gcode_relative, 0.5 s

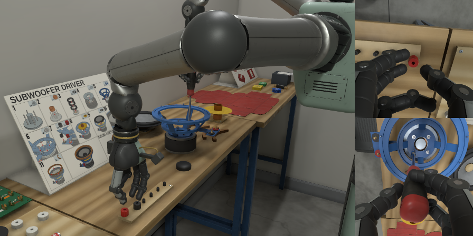R 502 -23 1120, 1 -7 -100, 99 15 0, 26, tips 0 -23 145, 23 2 141, 0 21 146, -23 4 144. L 432 465 922, -1 0 -100, 1 100 0, 18, tips 0 18 145, 23 -15 147, 0 -17 146, -23 20 108. Base. Camera -15 1076 1380, 43 -84 -32, -88 -47 3

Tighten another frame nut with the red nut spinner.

T1 G91 G1 X0.5 Y-2.4 Z0.9 A0.3 B-0.3 C59.1 S11.3
T2 G91 G1 X0.0 Y0.0 Z0.0 A0.0 B0.0 C0.0 S17.6
